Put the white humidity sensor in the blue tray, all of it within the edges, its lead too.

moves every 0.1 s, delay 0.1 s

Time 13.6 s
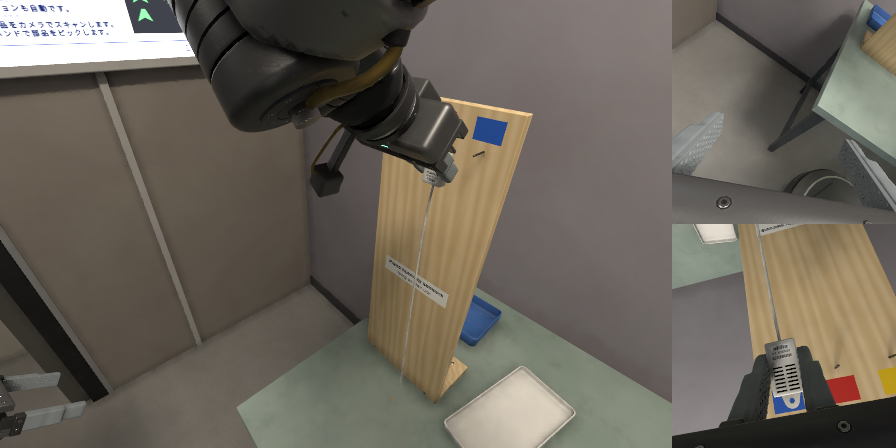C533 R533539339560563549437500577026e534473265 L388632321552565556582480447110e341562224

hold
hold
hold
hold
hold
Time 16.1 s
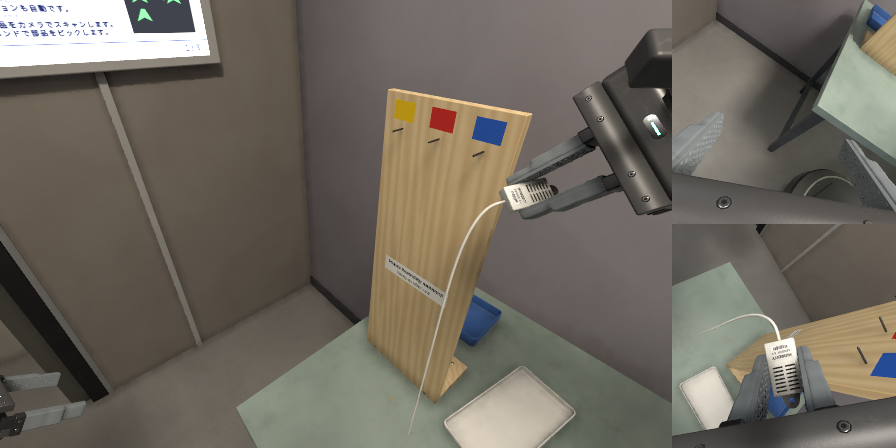C533 R550539320449573546483439578026e638508269 L388632321552565556582480447110e340562224

R531499495484511521500
R533500502484514519500
R535500509484517517500
R534501518485520513500
R534501526486522511500
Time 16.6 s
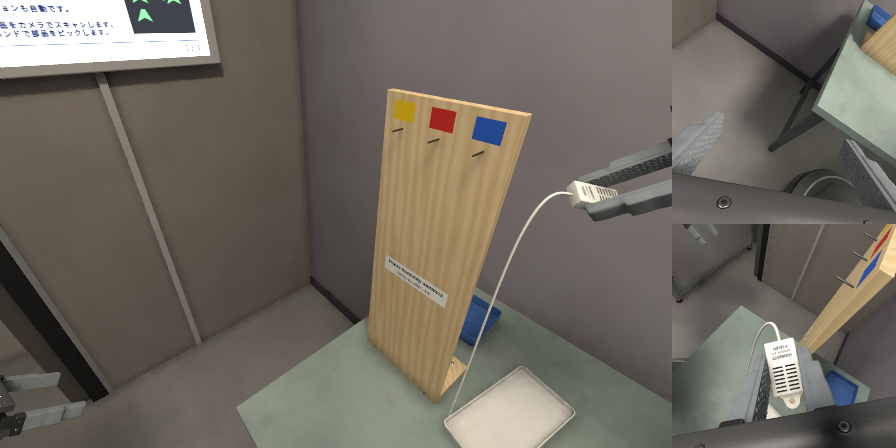C533 R567539321435564541522464591026e652531260 L388632321552565556582480447110e340562224

R533501536488524509500
R532501544489525508500e497495505
R530501550491525507500
R526500552494524505500
R523500554495522504500
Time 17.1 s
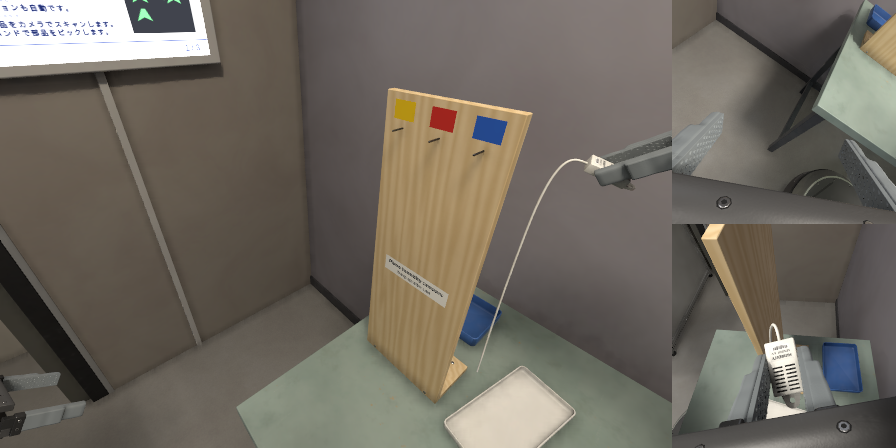C533 R584539341444563554562489578026e652532261 L388631321552565556582480447110e340562224

R520500554497521504500
R518500554498519503500e487485520
R516500553499518503500
R513499546499515502500
R509499539500512502500
